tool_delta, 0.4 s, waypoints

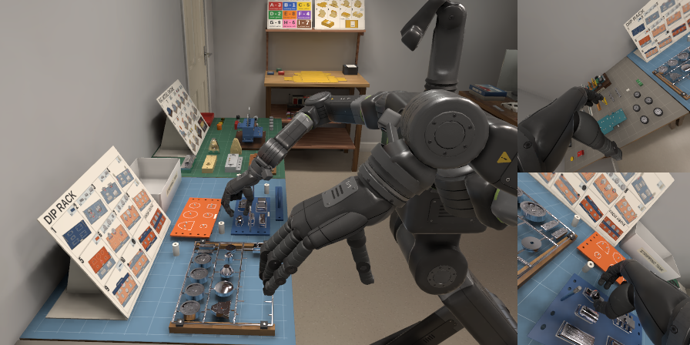R -63 640 1102, -1 100 0, -100 -1 -1, 28, tips 15 25 124, 23 68 126, 6 68 125, -10 41 64, -22 41 57. L 74 317 394, 0 100 0, 100 0 -3, 96, tips 15 12 123, 21 -106 124, 4 -106 125, -13 -107 122, -28 -104 102. Base. Camera 687, 0 42 91, 100 0 0

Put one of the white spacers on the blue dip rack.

R506507484500500476502t500499500i500501499m500502500r500500502l500500500 L500500500 B500500500
